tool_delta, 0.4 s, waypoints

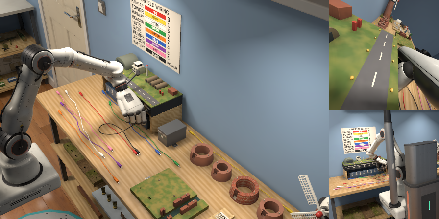R -117 1146 1469, 16 98 7, 49 -2 -87, 0, tips 23 53 154, 26 77 157, 9 64 89, -14 61 80, -31 60 72. Base. Camera 1181, 0 59 81, 100 0 0

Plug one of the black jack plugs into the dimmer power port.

R495501500500500500500t500499500i500501500m500500500r500500500l501499501 B500500500
